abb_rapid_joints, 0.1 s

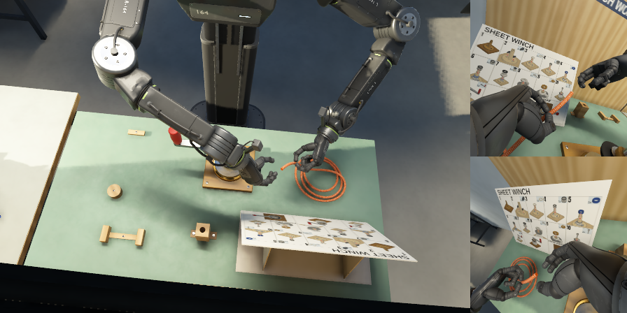R joints 82 7 -102 73 106 -39 72, 502 168 1021, -54 65 -53, 79 19 -58, 23, tips 13 22 105, 20 57 106, 6 57 105, -8 34 55, -18 33 50. L joints -8 68 -29 110 22 2 103, 445 241 950, 23 -85 -47, -96 -26 0, 0, tips 15 -38 90, 15 -53 91, 6 -37 56, -9 -35 49, -18 -34 45. Torso joints 828. Camera 840 64 1819, -41 0 -91, -9 100 4
T_ROB_R: MoveAbsJ [82.5,7.4,-102.4,72.6,106.3,-38.8,72.1], vmax, fine, tool0;
T_ROB_R: g_MoveTo 22.7;
T_ROB_R: Set_thumb [12.8,21.7,104.7];
T_ROB_R: Set_index [20.1,57.0,105.6];
T_ROB_R: Set_middle [5.6,57.0,105.3];
T_ROB_R: Set_ring [-8.2,34.1,55.1];
T_ROB_R: Set_little [-18.0,33.2,49.5];
T_ROB_L: MoveAbsJ [-8.3,68.2,-29.1,110.5,21.7,2.5,103.1], vmax, fine, tool0;
T_ROB_L: g_MoveTo 0.0;
T_ROB_L: Set_thumb [14.9,-38.2,90.0];
T_ROB_L: Set_index [14.8,-53.4,90.7];
T_ROB_L: Set_middle [5.6,-36.9,55.7];
T_ROB_L: Set_ring [-8.7,-35.1,49.3];
T_ROB_L: Set_little [-18.2,-34.0,45.0];
Set_torso [827.9];

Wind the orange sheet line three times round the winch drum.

T_ROB_R: MoveAbsJ [76.0,0.9,-96.9,58.5,113.8,-47.2,58.7], vmax, fine, tool0;
T_ROB_R: Set_thumb [12.7,22.4,104.2];
T_ROB_R: Set_middle [5.5,57.2,105.4];
T_ROB_R: Set_ring [-8.2,34.2,55.1];
T_ROB_R: Set_little [-17.9,33.2,49.5];
T_ROB_L: MoveAbsJ [-8.3,68.3,-29.2,110.4,21.7,2.6,103.1], vmax, fine, tool0;
T_ROB_L: g_MoveTo 0.4;
T_ROB_L: Set_thumb [15.5,-40.1,88.8];
T_ROB_L: Set_index [15.0,-52.2,90.0];
T_ROB_L: Set_middle [5.5,-36.9,55.6];
T_ROB_L: Set_ring [-8.9,-35.3,49.1];
T_ROB_L: Set_little [-17.8,-33.9,45.0];
